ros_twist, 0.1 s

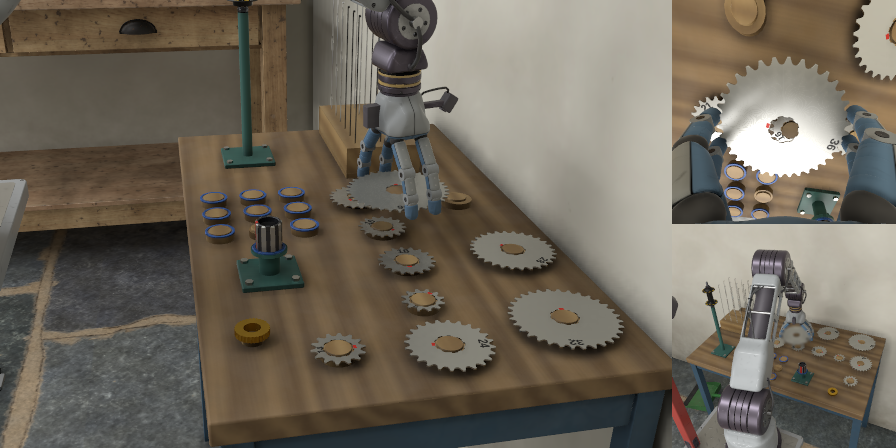R 934 118 62, 3 1 -100, 19 -98 -1, 126, tips 19 -77 144, 18 77 144, -18 76 144, -18 -77 144. Base. Camera 598 -937 519, 20 88 -42, 98 -22 1

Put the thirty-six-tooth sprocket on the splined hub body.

twist: {linear: {x: -0.224, y: -0.126, z: 0.056}, angular: {x: 0.02, y: -0.07, z: 1.57}}
gripper: {position: 0.123}
thumb: {thumb_x: 0.000, thumb_y: 0.000, thumb_z: 0.000}
index: {index_x: 0.000, index_y: 0.000, index_z: 0.000}
middle: {middle_x: 0.000, middle_y: 0.000, middle_z: 0.000}
ring: {ring_x: 0.000, ring_y: 0.000, ring_z: 0.000}
cmd_vel: {linear: {x: 0.000, y: 0.000}, angular: {z: 0.00}}
